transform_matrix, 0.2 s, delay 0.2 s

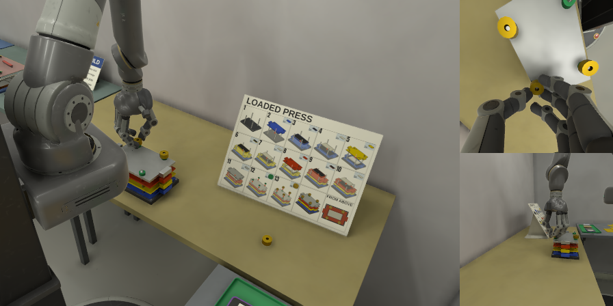R 372 250 117, 1 5 -100, -97 22 0, 13, tips 0 -19 175, 30 12 178, 0 18 177, -30 -1 173. Base. Camera -145 -646 794, 60 55 -58, 71 -70 7
matrix: -0.222 -0.975 0.011 0.372 -0.974 0.223 0.047 0.250 -0.048 0.000 -0.999 0.117; gripper: 0.013; thumb: 0.000 -0.019 0.175; index: 0.030 0.012 0.178; middle: 0.000 0.018 0.177; ring: -0.030 -0.001 0.173
base: 0.000 0.000 0.000

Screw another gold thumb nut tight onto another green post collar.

matrix: -0.887 -0.459 0.047 0.379 -0.458 0.889 0.029 0.245 -0.055 0.004 -0.998 0.118; gripper: 0.000; thumb: 0.000 0.006 0.163; index: 0.030 -0.005 0.171; middle: 0.000 0.004 0.172; ring: -0.030 -0.003 0.172
